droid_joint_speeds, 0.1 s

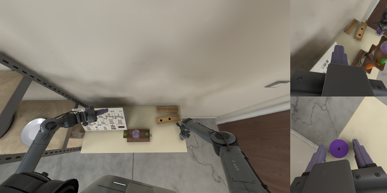R joints 48 23 -123 50 -48 -10 -105, 319 -353 22, -20 -29 -94, -82 57 0, 64. L joints -37 39 26 116 -56 8 26, 350 318 372, 56 -66 -50, -77 -64 0, 0. Torso joints 688. Base. Head 11 66. Camera 218 12 1038, 40 8 -91, 19 -98 0

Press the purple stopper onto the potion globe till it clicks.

[-0.01, 0.00, 0.00, -0.01, 0.01, 0.00, 0.00, 0.32, -0.01, 0.00, 0.01, 0.00, 0.00, 0.00, 0.00, 1.00, 0.000, 0.000, 0.000, 0.00, 0.00, 0.00]
